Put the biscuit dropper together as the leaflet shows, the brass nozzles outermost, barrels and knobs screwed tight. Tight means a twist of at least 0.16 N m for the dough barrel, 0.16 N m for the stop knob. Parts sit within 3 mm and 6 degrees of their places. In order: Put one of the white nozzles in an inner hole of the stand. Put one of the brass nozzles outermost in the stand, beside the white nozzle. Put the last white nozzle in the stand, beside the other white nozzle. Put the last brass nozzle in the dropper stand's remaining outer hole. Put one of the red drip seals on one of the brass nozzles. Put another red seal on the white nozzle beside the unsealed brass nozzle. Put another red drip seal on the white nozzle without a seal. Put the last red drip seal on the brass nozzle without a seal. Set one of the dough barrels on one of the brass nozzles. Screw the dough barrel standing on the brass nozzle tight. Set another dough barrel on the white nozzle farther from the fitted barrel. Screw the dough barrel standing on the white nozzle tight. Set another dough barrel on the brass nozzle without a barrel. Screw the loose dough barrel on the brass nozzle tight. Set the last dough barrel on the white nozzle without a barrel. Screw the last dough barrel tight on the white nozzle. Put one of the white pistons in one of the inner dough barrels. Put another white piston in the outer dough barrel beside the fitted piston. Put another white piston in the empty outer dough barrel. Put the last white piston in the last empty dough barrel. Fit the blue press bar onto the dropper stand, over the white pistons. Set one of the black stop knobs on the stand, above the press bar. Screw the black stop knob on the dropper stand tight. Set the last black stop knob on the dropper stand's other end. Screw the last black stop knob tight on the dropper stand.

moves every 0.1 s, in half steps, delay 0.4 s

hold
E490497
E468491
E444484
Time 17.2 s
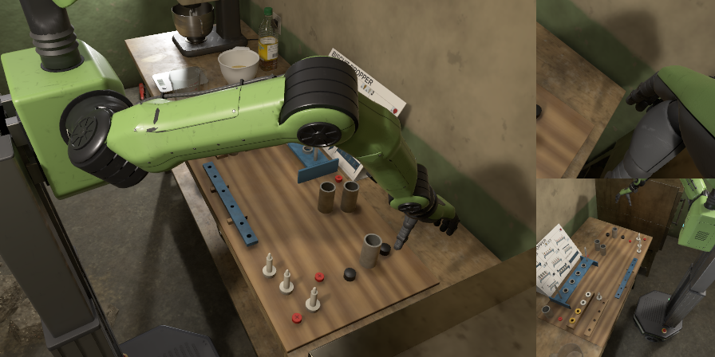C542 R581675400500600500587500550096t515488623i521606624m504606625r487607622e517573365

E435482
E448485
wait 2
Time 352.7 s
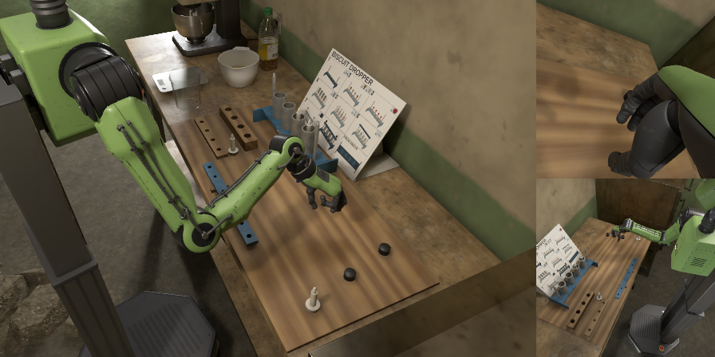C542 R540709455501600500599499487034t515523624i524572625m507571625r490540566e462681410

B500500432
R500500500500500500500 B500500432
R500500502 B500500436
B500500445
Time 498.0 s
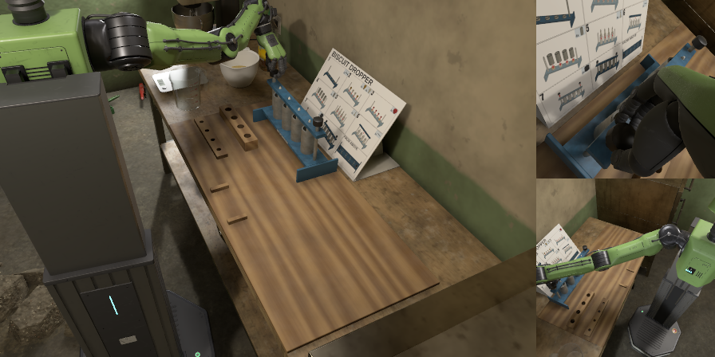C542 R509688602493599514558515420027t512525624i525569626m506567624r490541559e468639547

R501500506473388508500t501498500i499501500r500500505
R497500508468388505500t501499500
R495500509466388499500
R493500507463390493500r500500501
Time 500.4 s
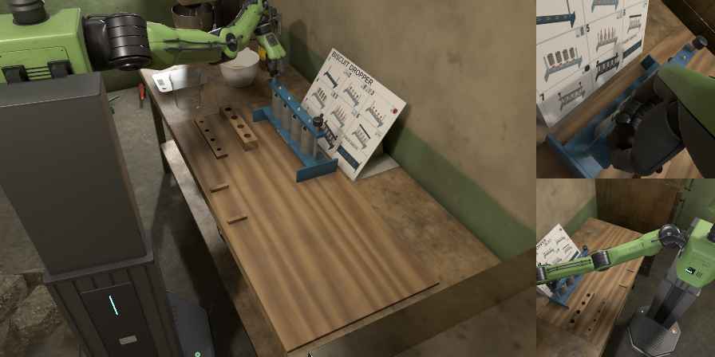C542 R509688602494599514556515419029t513525624i524569625m506569624r490540561e467638548

R501500506471388509500t501498500r500500504
R497500508468388505500
R495500511466388499500i500499500
R493502507463390493500r500500501
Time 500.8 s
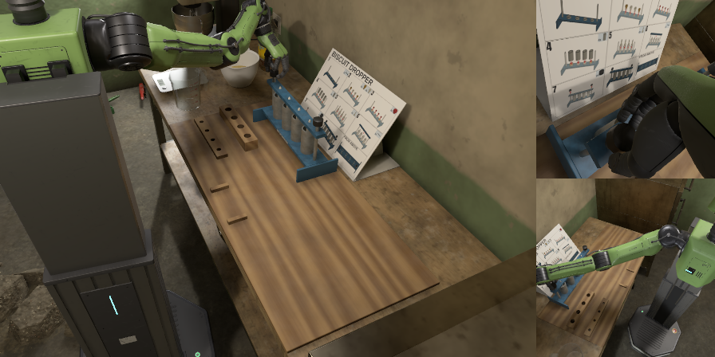C542 R509688602487599502585512448038t514521624i524574625m506573625r490540562e469642545

R490502505463390485500t500504500i500496500m500496500
R488502503464392477500i500495500m500495500
R488504501467402473500t500504500i500495500m500495500
R490504501480440482500t500504500i500495500m500495500
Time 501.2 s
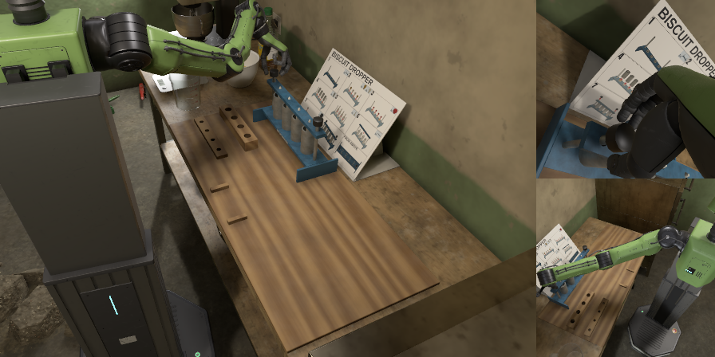C542 R509688602502594465593511535039t515520624i524574625m506574625r490540565e472649537

R496502502496486496500i499500500m500496500
R502498502513540515500t500503501i500500499m500501500
R506498501526584526500t501502499i500496499m500498499
R510496499535604527500t502509498i500492499m500494498r500500498
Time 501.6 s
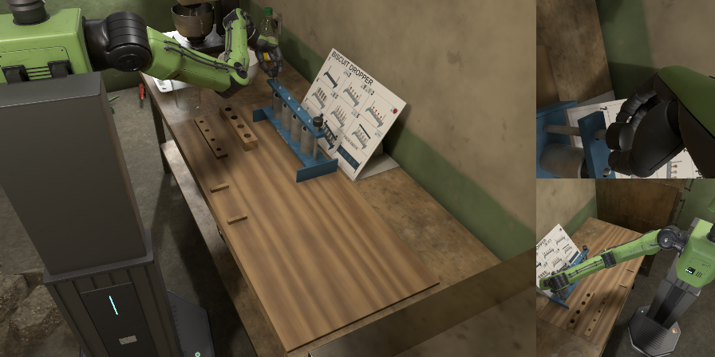C542 R509688602543581460554512583030t515525624i524570626m506568625r490540566e475656528

R510496495536608519500t502514496i499490498m500491497r500500497
R507496491537612511500t502516496m499491497r500500497
R505496489536614503500t502518495i498492498r500500497
R501496490532612497500t502519494i498491498m500492497r500500497
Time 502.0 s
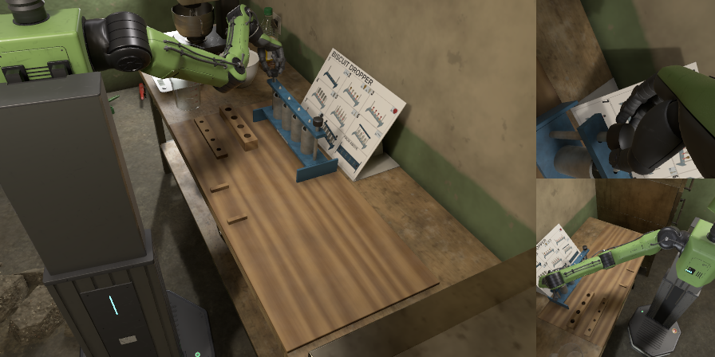C542 R509688602510592461586511549027t514526624i524568625m506567625r490540566e472651536

R499498490530610493500t501514496i499494498m500494498r500500498
R497498492527612490500t500504499i500497499m500498499r500500501
R497498494523606488500t500499500i500501500m500501500r500500502
R498498496513568493500t500498500i500502500m500502500
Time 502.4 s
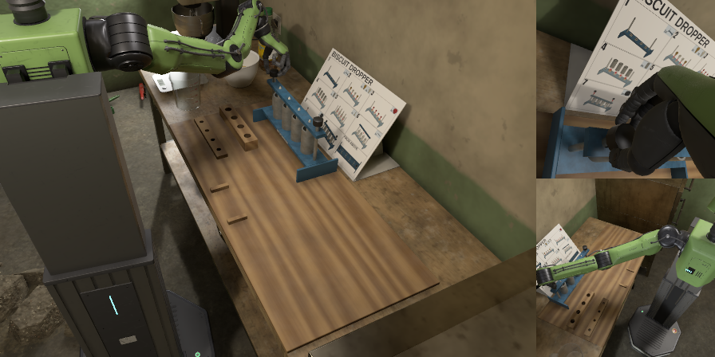C542 R509688602485598491595512472024t515527624i524567625m506566624r490540561e470644542

R498498498502518498500t500497500i500504500m500503501
R500500500492456505500t500496500i500504500m500504500
R504500504483410510500i500504500m500505500r500500502
R505500506477390510500m500504500r500500503
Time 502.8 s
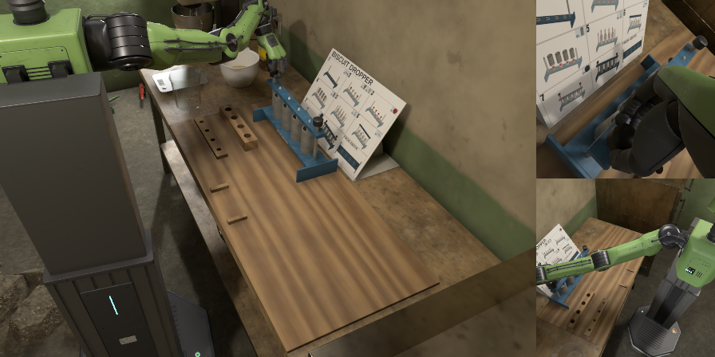C542 R509688602494599514556515419029t514524624i524568625m506568624r490540562e467638548

R501500508473388508500t501499500m500502501
R497500508468388505500
R493500509466388499500
R493502507463388493500
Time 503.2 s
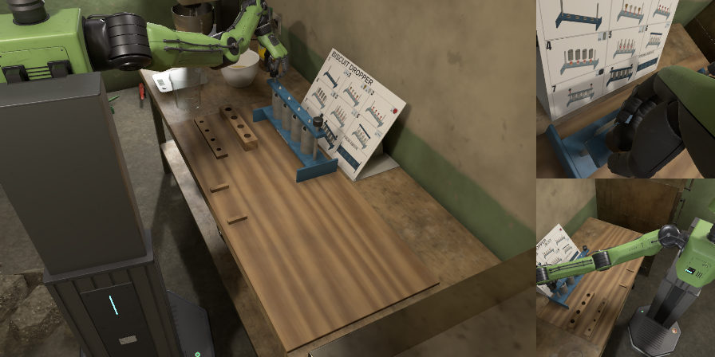C542 R509688602486599498589512457037t514521624i524573625m506573625r490540564e470643543

R490502505463390485500t500504500i500496500m500496500r500500501
R488502503464394477500t500505500i500495500m500495500
R488504501469402473500i500495500m500495500
R492504501480438482500t500504500i499500500m500495500
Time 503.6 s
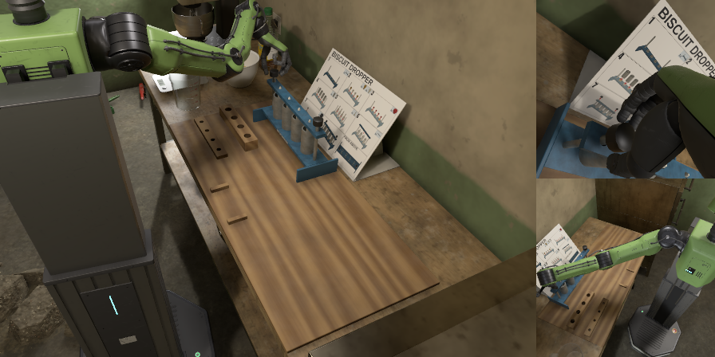C542 R509688602502594465593511535038t515520624i524573625m506573625r490540565e472649537

R494502501t500503500i500501500
R496500502498498500500t499500500m500500499
Rt500505499i500494499m500496498r500500499
Rt501513496i499491498m500492497r500500497
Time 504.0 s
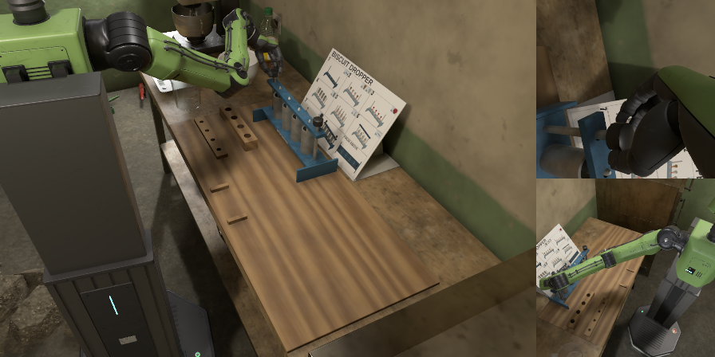C542 R509688602543581461554512583029t515525624i524570626m506568626r490540566e475656528

Rt502520495i499490498m500490497
Rt502519495r500500497
R502498500509524507500i499490498m500490497r500500497
R508496501520566520500r500500497
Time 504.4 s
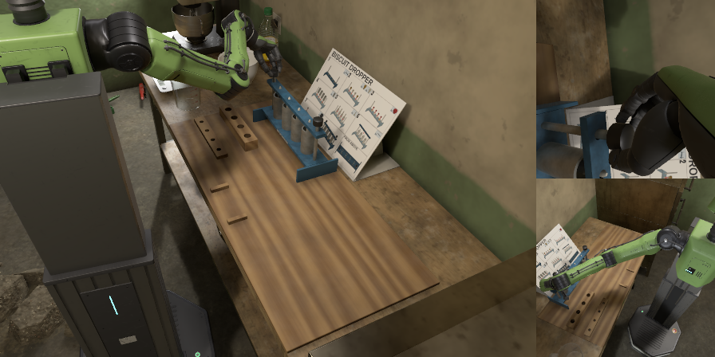C542 R508688602544581460553513584027t515526624i524569625m506567625r490540565e475656528

R510496499531596527500r500500497
R510496497534606523500
R508496495537610515500t503516495i498492498m500492497r500501497
R505498493537612507500t503516496i499493498m500493498
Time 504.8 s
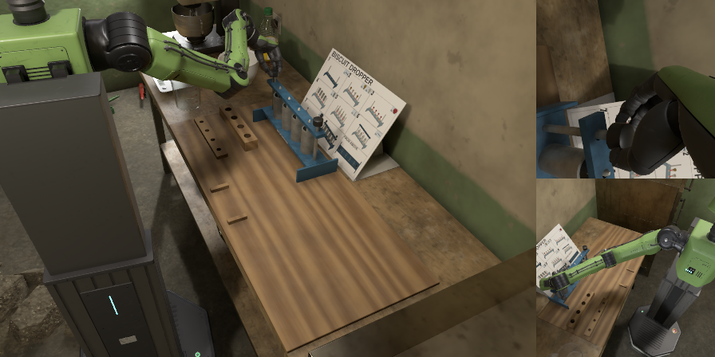C542 R509688602535585459563511577025t515527624i524568625m506566625r490540562e475655529

R503498492534612499500t503515496i499494498r500501498
R501500492532612493500m500494498r500501498
R499500494527614491500t501508498i499497499m500497499r500501500
R497500494525614490500t501500500i500500501m500499500r500499501
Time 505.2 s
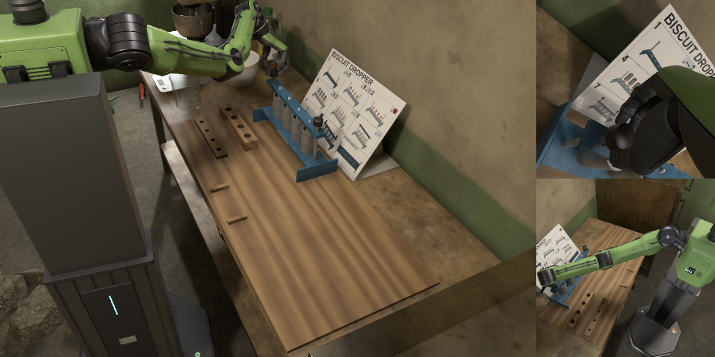C542 R509688602492596474599512512025t515526624i524567625m506566625r490541558e471648539

R498500496517588490500t500498500i500502500m500501500r500499501
R498500498507544493500t501497500i500503500m500502500
R500500500498488500500t501497500i500504500m500503500
R502500504487430507500t500496500i500505500m500506500r500500502
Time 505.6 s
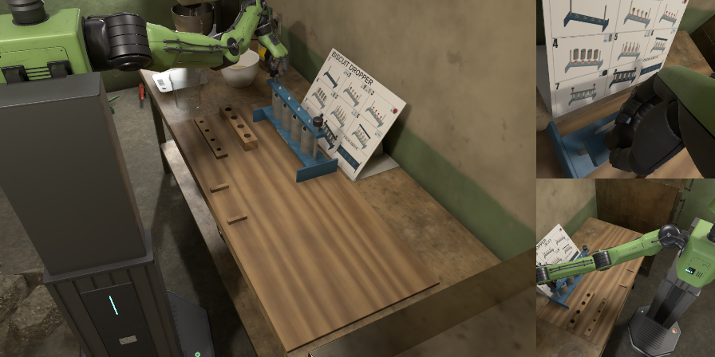C542 R509688602487599506576514437026t514526624i524568625m506566625r490542557e469642545

R504500504479396510500i500503500m500506500r500499505
R503500506475388508500t500498500m500503500r500499506
R501500508470388507500r500500505
R497500508466388503500r500500504
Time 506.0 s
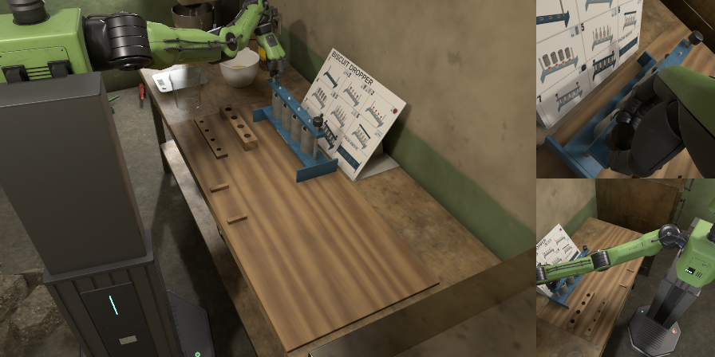C542 R509688602489599508572514432034t515522624i524572625m506570625r490541558e468641546

R493502509466388497500
R491502507463390489500
R490502503464392481500t500505500i500495500m500496500
R488504501465394473500
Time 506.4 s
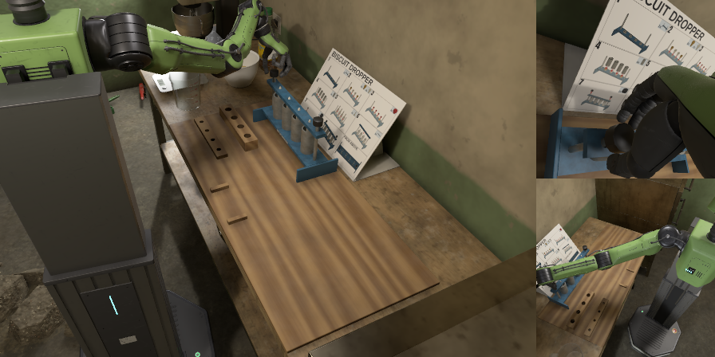C542 R509688602491597476599511506038t515520624i524574625m506574625r490540565e471647540

R488504501474418476500t500505500i500495500m500496500
R492502501487460487500t500504500i500499500m500496501
R500500502505514506500t500504500m500496501
R506498503520566522500t500502499i499497499m500500499
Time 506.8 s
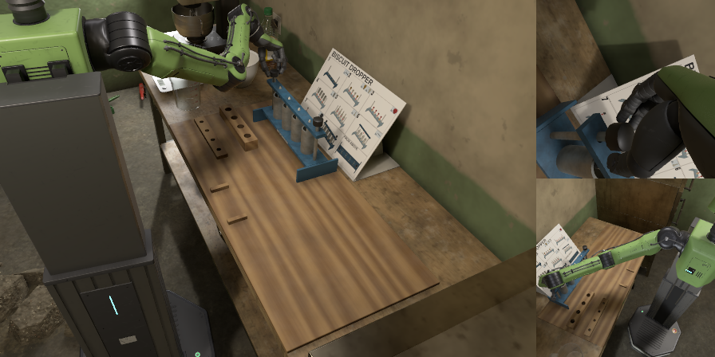C542 R509688602532585459566511574032t515524624i524570626m506571625r490540566e474654531

R508498501531596527500t501509498i499493499m500497498r500500498
R510496499536608523500t503517495i499490498m500494497r500500497
R510496495537612515500t504520494m500492497r500500497
R505496491537612507500t504521494i499490498m499492498r500500497
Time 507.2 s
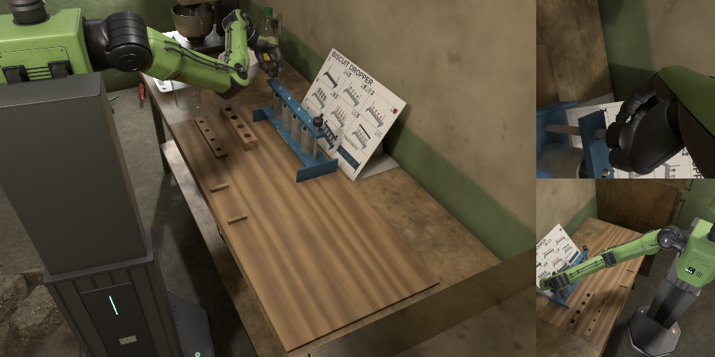C542 R509688602529586459569511571028t514526624i524570626m506568626r490540566e474654532

R503496492534612499500r500500497
R503498494532614495500t505519494i498490497r500500497
R501498494529614491500t502510498i499495499m500497499r500500499
R499498494525614488500t501500500i500501500m501500500r500500502
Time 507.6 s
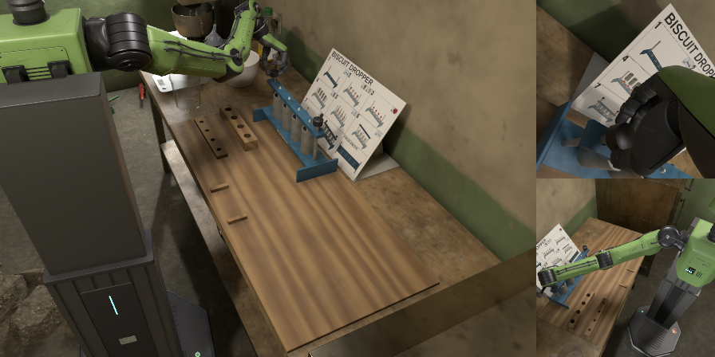C542 R509688602490597478599511502025t514527624i524568626m506566624r490540562e471647540

R500498496517590490500t500499500i500502500m501502500
R500498498508546495500t501498500i500503500m501503500
R500500500498488500500t501497500i500504500m500504500
R502500502487430507500t501495500i500505500m500505500r500500501
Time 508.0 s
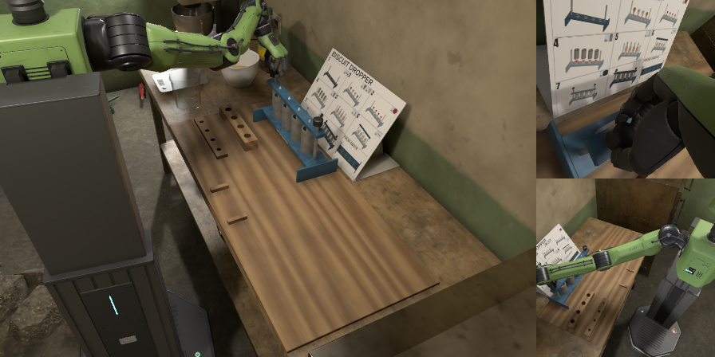C542 R509688602490599510570514430026t513526624i524568626m506566624r490540561e468640546

R504500504479398510500t501496500i500503500m500505501r500500502
R503500506473388510500m500502501r500500503
R499500508470388507500t501499500
R495500509468388501500r500500502
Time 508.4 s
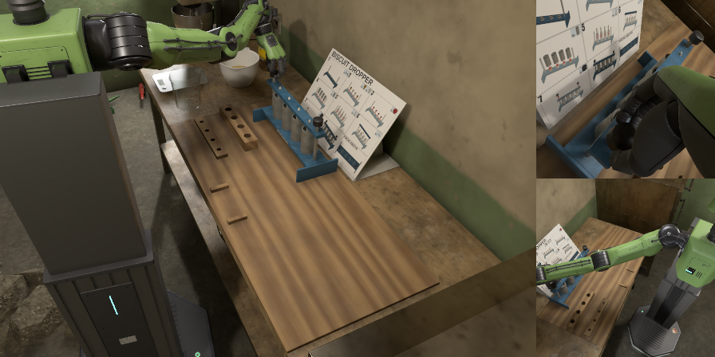C542 R509688602491599511565514426033t514524624i524572626m506570624r490540562e467639547

R493502509465388495500
R491502507463388489500
R490502505462392483500t500505500i500493499m500495500
R488504501463394473500
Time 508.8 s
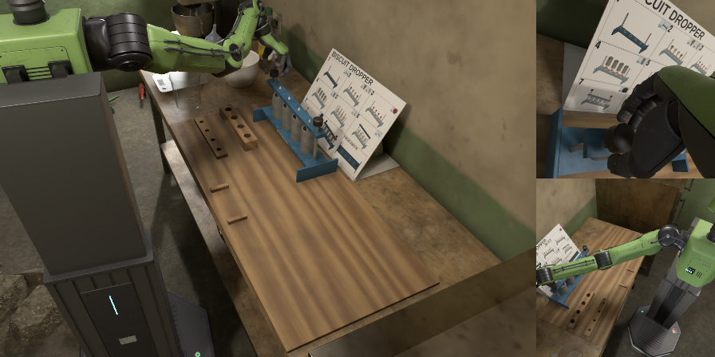C542 R509688602491597476599511505038t515520624i524574626m506573625r490540565e471647540

R488504501474418476500i500494500m500495500
R492502501487460487500t500504500i499500500m500495500
R500500502505514506500
R506498501520566522500t500502499i500496499m500498499
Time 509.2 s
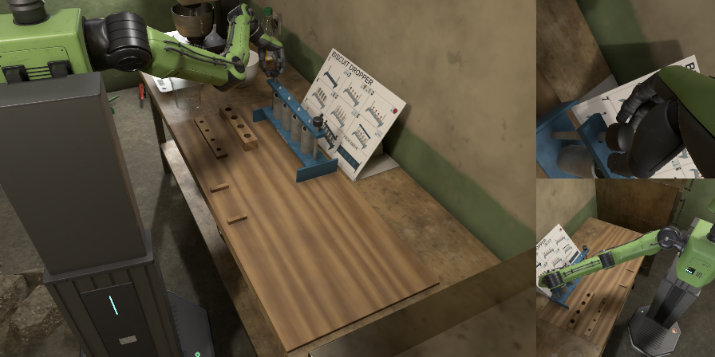C542 R509688602532585459566511574031t515524624i524570625m506570625r490540566e474654531

R508498501531598527500t501509498i500492499m500496498r500500498
R510498497536608523500t503516496i499490498m500493497r500500497
R507496493537610515500t504519495i499490498m500491497r500500497
R505496491537612507500r500500497
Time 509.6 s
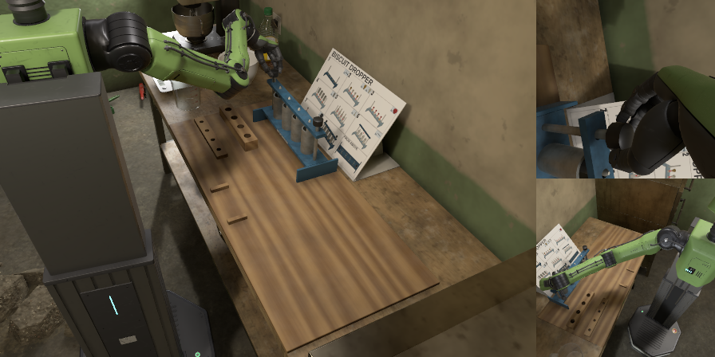C542 R509688602535584459563511577028t514526624i523570625m506567626r490540566e475656529

R503498492534614499500t504520494i499490497r500500497
R501498494532614495500r500500497
R499498494529614491500t502510498i499495499m500496499r500500499
R497498494525614488500t501500500i500501500m500500501r500500502
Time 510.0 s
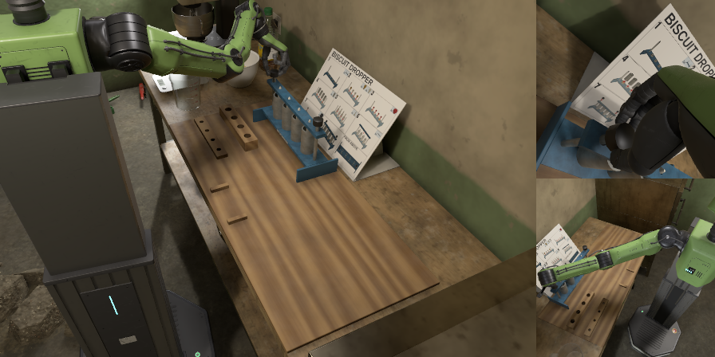C542 R509688602492596473599511512025t514527624i524567625m506566624r490540563e471648539

R498500498517590490500t501498500i500502500m500501500
R500500500508544495500t501498500i500503500m500503500
R502500500498486500500t501497500i500504500m500504500
R502500502487430507500t501496500i500505500m500505500r500500501
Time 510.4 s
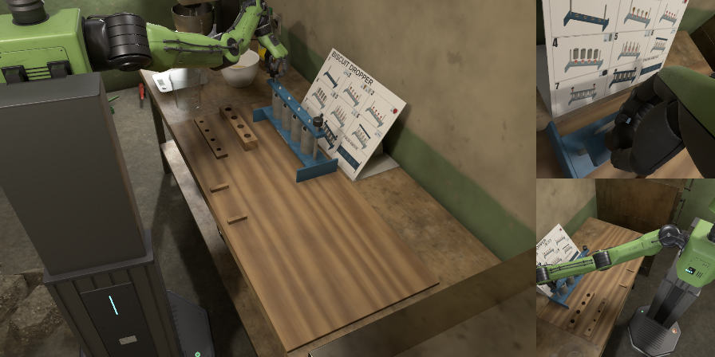C542 R509688602490599509570514430026t513526624i524567626m506566625r490540561e468640546

R502500504479398510500m500505500r500500502
R503500506475390508500i499502500r500500503
R499500508470388507500t501499500
R495500510466388503500
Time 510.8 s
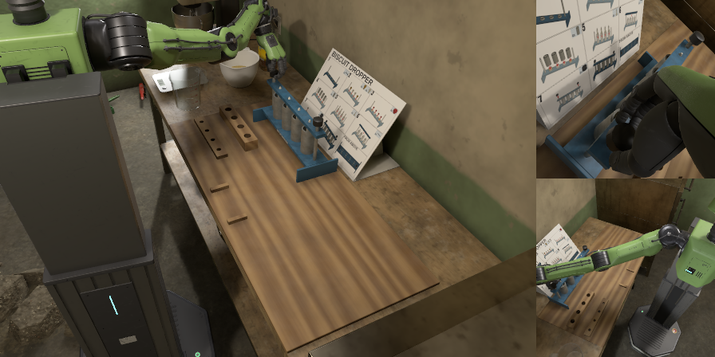C542 R509688602491599511566514426032t514523624i525571626m506570625r490540562e467639547

R493500509466388497500r500500501
R493502507463390489500
R490502505464392481500t500505500i500495500m500496500
R488504501465394473500
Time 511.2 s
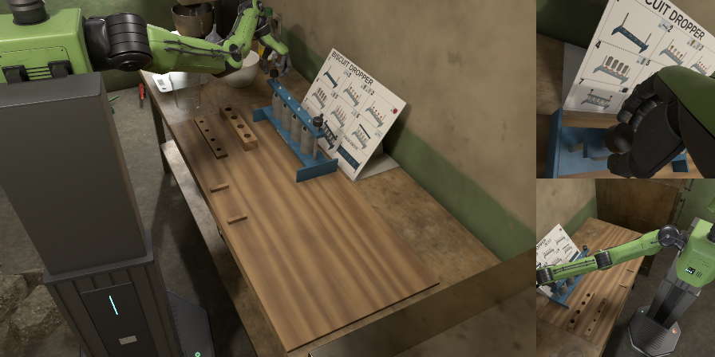C542 R509688602488597480599511496038t515520624i524574625m506574625r490540565e471646541

R488504501474418476500i500495500m500496500
R492502501487460487500t500504500i500499500m500496500
Rm500496500
Rt500503500m500496500
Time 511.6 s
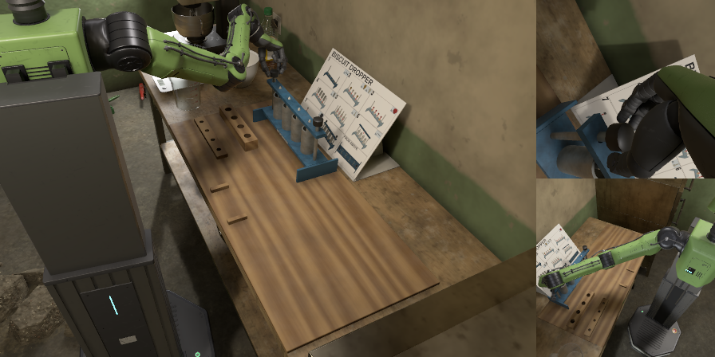C542 R509688602525588459573511567034t515523624i524571626m506572625r490540566e473652534

Rt500506499i500494499m500498500r500500499
Rt501513496i499491498m500495498r500500497
R500500500502506502500t502521493i499488497m499491496
R504498502511536513500t504529489i498484495m499487494r500500497
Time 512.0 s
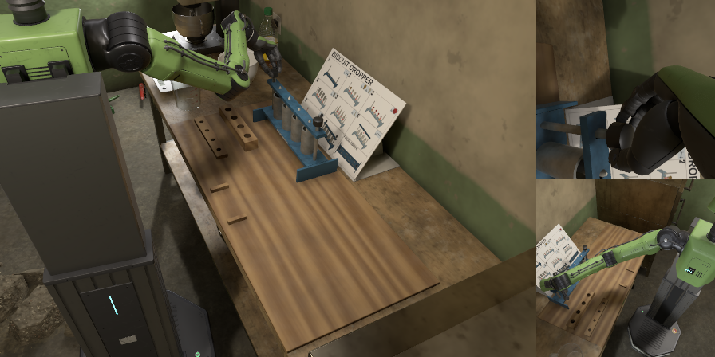C542 R508688602544581461553512584028t515526624i524571626m506568625r490540566e475656528

R506496501520570524500t504529489i498483495r500500497
R508496501528588524500t504530488i498482495m500487495r500500497
R508496499530592517500r500500497
R506496495531590511500t505531488i498484495r500501497
